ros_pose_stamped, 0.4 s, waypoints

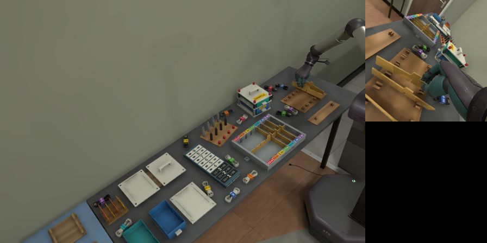R 566 -139 79, 0 7 -100, -1 100 7, 0, tips 15 39 124, 23 53 126, 6 54 125, -10 40 59, -21 40 54. Base. Camera -277 1386 1298, 63 -41 -66, -63 -77 -12
pose: {position: {x: 0.5661, y: -0.1387, z: 0.0794}, orientation: {x: -0.006, y: 0.999, z: 0.035, w: 0.003}}
gripper: {position: 0.0000}
thumb: {thumb_x: 0.0148, thumb_y: 0.0392, thumb_z: 0.1238}
index: {index_x: 0.0235, index_y: 0.0527, index_z: 0.1255}
middle: {middle_x: 0.0059, middle_y: 0.0535, middle_z: 0.1247}
ring: {ring_x: -0.0098, ring_y: 0.0403, ring_z: 0.0592}
little: {little_x: -0.0212, little_y: 0.0397, little_z: 0.0537}
base: {forward: 0.0000, left: 0.0000, turn_left: 0.000}

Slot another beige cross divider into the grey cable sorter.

pose: {position: {x: 0.5527, y: -0.0628, z: 0.1451}, orientation: {x: -0.006, y: 0.999, z: 0.035, w: 0.002}}
thumb: {thumb_x: 0.0160, thumb_y: 0.0503, thumb_z: 0.1199}
index: {index_x: 0.0225, index_y: 0.0472, index_z: 0.1230}
middle: {middle_x: 0.0055, middle_y: 0.0498, middle_z: 0.1230}
ring: {ring_x: -0.0099, ring_y: 0.0408, ring_z: 0.0574}
little: {little_x: -0.0213, little_y: 0.0411, little_z: 0.0517}
base: {forward: -0.0001, left: 0.0000, turn_left: 0.000}
